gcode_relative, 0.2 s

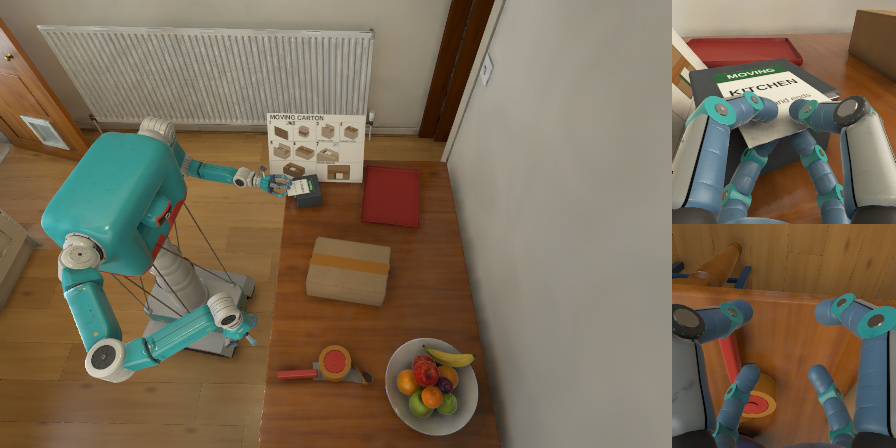R 513 -325 930, 7 3 -100, 51 86 6, 59, tips 0 -37 123, 36 0 123, 0 36 123, -36 0 123. L 476 352 821, 100 -8 0, -6 -69 72, 15, tips 0 14 121, 15 0 121, 0 -14 121, -14 0 121. Base. Camera 850 -660 2129, -9 55 -83, 98 18 1

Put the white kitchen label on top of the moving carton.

T1 G91 G1 X0.0 Y0.0 Z0.0 A0.0 B0.0 C0.0 S59.5
T2 G91 G1 X0.0 Y0.0 Z0.0 A0.0 B0.0 C0.0 S0.0
T2 M100 (thumb) 0.0 -16.9 -10.2
T2 M100 (index) -22.2 0.0 -14.7
T2 M100 (middle) 0.0 22.1 -14.9
T2 M100 (ring) 23.0 0.0 -15.6
